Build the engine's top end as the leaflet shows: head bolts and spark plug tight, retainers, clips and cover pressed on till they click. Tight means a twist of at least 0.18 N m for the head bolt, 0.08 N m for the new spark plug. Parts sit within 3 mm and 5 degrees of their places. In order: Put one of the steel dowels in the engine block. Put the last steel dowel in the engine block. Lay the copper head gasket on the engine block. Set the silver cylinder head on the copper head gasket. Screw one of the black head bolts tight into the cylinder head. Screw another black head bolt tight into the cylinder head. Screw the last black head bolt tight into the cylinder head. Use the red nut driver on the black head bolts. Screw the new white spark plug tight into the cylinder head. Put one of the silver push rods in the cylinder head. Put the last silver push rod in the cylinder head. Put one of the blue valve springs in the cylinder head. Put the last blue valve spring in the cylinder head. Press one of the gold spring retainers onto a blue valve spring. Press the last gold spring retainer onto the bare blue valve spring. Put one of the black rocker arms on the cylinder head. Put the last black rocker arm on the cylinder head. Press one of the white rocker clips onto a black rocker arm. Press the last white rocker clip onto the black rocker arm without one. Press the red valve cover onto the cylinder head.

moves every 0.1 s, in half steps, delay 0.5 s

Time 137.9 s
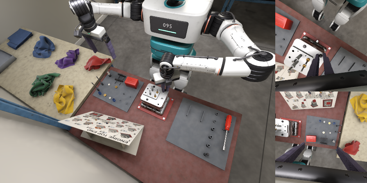C561 R435631384500600500413500549128e410595448 L519679343500600500597500526015e589599317

L503500500500550500500e503498500
L503500500500600500500
L503500500502618499500
L504500502500620497500
L504500502499620498500e497504500
L504500502499620498500
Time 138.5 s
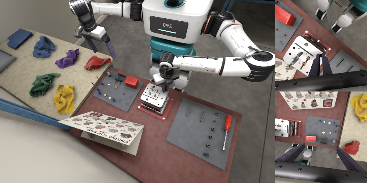C561 R435631384500600500413500549128e410595448 L519679342500600500597500524009e589599317

L506500501499620498500
L506500501502620499500e502510499
L506500501500620497500
L506500501499620498500e502506499
